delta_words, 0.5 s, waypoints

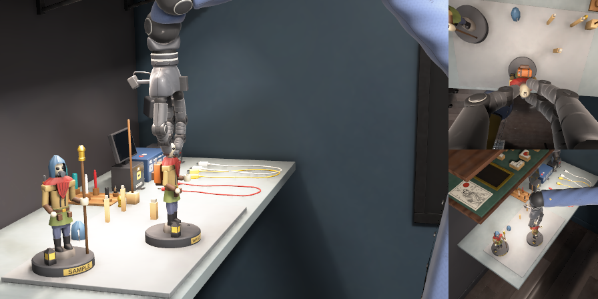R -129 313 1600, 2 100 3, 25 -3 97, 9, tips 0 -17 175, 15 15 178, -15 15 178. Base. Camera 548, 0 20 98, 100 2 0

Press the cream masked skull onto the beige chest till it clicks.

R down 6 tipaway 0 close 9t500537478i500469484m500468484 B500500500
